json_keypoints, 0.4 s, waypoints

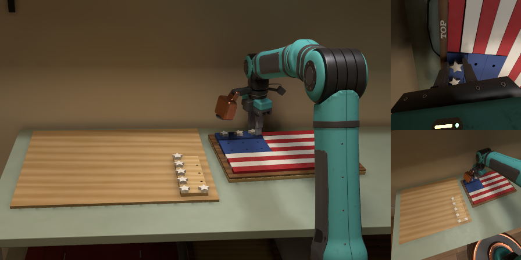R 764 257 51, 2 -3 -100, -78 -62 0, 31. Camera -910 201 823, 89 14 -43, 17 -98 5
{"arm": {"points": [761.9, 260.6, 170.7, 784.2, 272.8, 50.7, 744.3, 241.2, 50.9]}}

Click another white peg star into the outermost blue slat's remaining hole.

{"arm": {"points": [758.4, 263.9, 165.7, 779.2, 271.2, 45.9, 746.8, 245.6, 45.8]}}
